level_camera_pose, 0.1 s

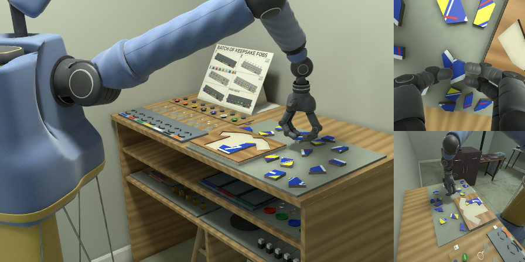R 331 656 1710, -2 100 2, -73 -2 68, 20, tips 0 -24 159, 15 18 160, -15 19 160. Base. Camera 1579, -2 33 94, 100 7 0
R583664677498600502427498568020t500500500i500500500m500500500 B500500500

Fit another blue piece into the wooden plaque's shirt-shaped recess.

R571664686498600501429498570005t500504498i500497499m500498499
